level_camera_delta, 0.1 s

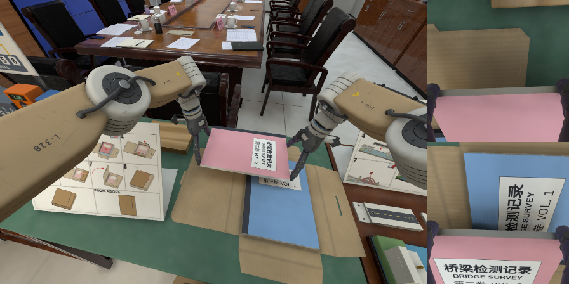R 267 499 393, -22 97 4, -21 0 -98, 126, tips 0 -75 146, 0 74 147. L -37 497 457, 19 98 -4, 21 0 98, 126, tips 0 75 146, 0 -75 147. Base. Head 13 46. Camera 565, 0 72 69, 100 0 0

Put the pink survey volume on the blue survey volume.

R487498501500500502500t500501500i500499500 L509499497499500497491t500499500i500504501 B500495500 E500500
